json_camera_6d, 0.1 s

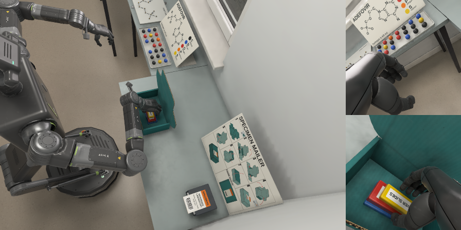R -129 -27 1269, -10 42 90, 95 -24 22, 48, tips 15 16 124, 21 78 125, 4 78 125, -13 79 121, -27 81 109. L -399 -421 1326, -10 41 91, -93 30 -23, 40, tips 15 -20 124, 21 -74 125, 4 -75 125, -13 -75 121, -27 -77 109. Base. Camera 1200, 10 -42 -90
{"right": {"position": [-0.129, -0.027, 1.269], "rotation": [-0.307, -0.874, 0.376, 0.946, -0.239, 0.217], "gripper": 0.048, "thumb": [0.015, 0.016, 0.124], "index": [0.021, 0.078, 0.125], "middle": [0.004, 0.078, 0.125], "ring": [-0.013, 0.079, 0.121], "little": [-0.027, 0.081, 0.109]}, "left": {"position": [-0.399, -0.421, 1.326], "rotation": [0.363, 0.863, -0.353, -0.927, 0.295, -0.231], "gripper": 0.040, "thumb": [0.015, -0.020, 0.124], "index": [0.021, -0.074, 0.125], "middle": [0.004, -0.075, 0.125], "ring": [-0.013, -0.075, 0.121], "little": [-0.027, -0.077, 0.109]}, "base": [0.000, 0.000, 0.000]}

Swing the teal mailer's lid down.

{"right": {"position": [-0.124, -0.034, 1.225], "rotation": [-0.311, -0.874, 0.374, 0.945, -0.244, 0.216], "gripper": 0.048, "thumb": [0.015, 0.015, 0.124], "index": [0.021, 0.079, 0.125], "middle": [0.004, 0.078, 0.125], "ring": [-0.013, 0.079, 0.121], "little": [-0.027, 0.081, 0.109]}, "left": {"position": [-0.399, -0.422, 1.326], "rotation": [0.363, 0.863, -0.352, -0.927, 0.295, -0.231], "gripper": 0.040, "thumb": [0.015, -0.019, 0.124], "index": [0.021, -0.074, 0.125], "middle": [0.004, -0.074, 0.125], "ring": [-0.013, -0.075, 0.121], "little": [-0.027, -0.077, 0.109]}, "base": [0.000, 0.000, 0.000]}
